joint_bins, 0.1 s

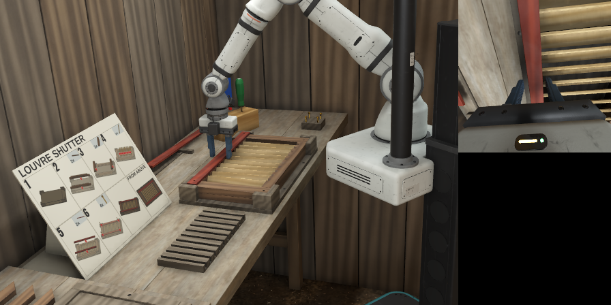R joints -41 43 103 0 35 97, 466 357 63, 0 0 -100, -82 -57 0, 45. Torso joints 529. Base. Camera -1087 1289 769, 79 -49 -36, -55 -83 -7

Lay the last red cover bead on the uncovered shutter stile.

128 123 127 128 134 128 197 128 128 128 128
